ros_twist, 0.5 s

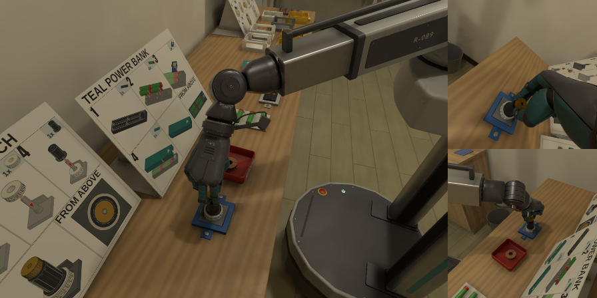R 463 519 884, 0 0 -100, -8 100 0, 17, tips 15 30 122, 24 60 122, 6 64 123, -8 28 64, -17 31 56. Camera 295 843 1358, 30 -67 -68, -91 -42 1

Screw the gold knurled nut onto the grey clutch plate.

twist: {linear: {x: 0.001, y: 0.003, z: 0.000}, angular: {x: 0.00, y: 0.00, z: -1.78}}
gripper: {position: 0.002}
thumb: {thumb_x: 0.000, thumb_y: 0.004, thumb_z: 0.000}
index: {index_x: 0.000, index_y: 0.000, index_z: 0.000}
middle: {middle_x: 0.000, middle_y: -0.002, middle_z: 0.000}
ring: {ring_x: 0.000, ring_y: 0.000, ring_z: 0.000}
little: {little_x: 0.000, little_y: 0.000, little_z: 0.000}
